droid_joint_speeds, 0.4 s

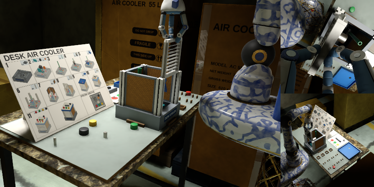R joints -13 -4 9 110 4 78 22, 345 136 342, -9 3 -100, 100 -2 -9, 10, tips 0 -21 147, 9 5 143, -5 5 144. Torso joints 540. Base. Camera -36 998 437, 48 -82 -32, -85 -52 6

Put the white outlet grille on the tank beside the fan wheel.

[0.00, 0.01, 0.00, 0.05, 0.00, -0.06, 0.00, 1.00, 0.000, 0.000, 0.000, 0.000, 0.000, 0.000, 0.000, 0.000, 0.000, 0.000, 0.000, 0.000, 0.000]
